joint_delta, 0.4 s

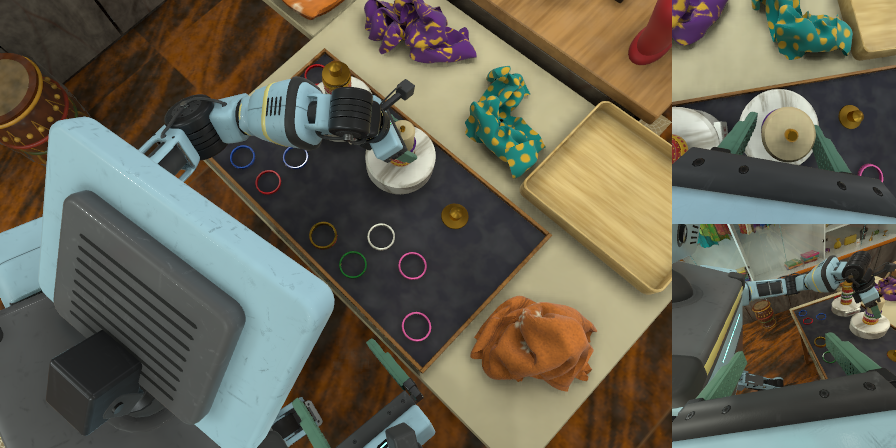R joints 77 33 0 139 -64 89 4, 304 -128 356, -3 92 -40, 100 2 -3, 110. L joints 95 31 -57 89 -127 84 31, 662 174 116, 47 -12 -87, -26 -96 -1, 72. Torso joints 384. Base. Camera 353 -151 1004, 11 29 -95, 80 -59 -9

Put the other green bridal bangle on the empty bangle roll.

L497522507561508529530500
